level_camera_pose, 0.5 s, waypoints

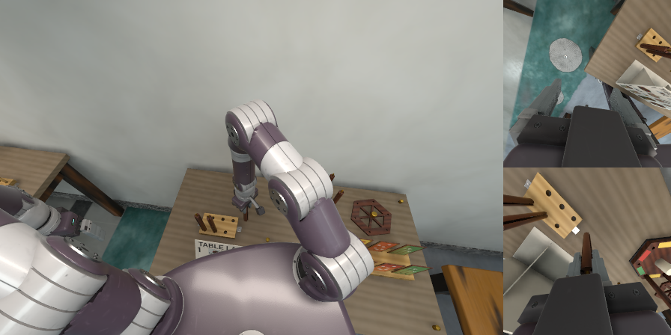R -24 814 358, -1 100 1, 66 0 75, 21. L -479 613 173, 1 100 -1, 98 -1 21, 94. Base. Camera 1018, 0 83 56, 100 0 0
R494704339499600501566500575021 L380653293501600499598499521094 B500500500

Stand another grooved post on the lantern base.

R538701360500600501591499542000
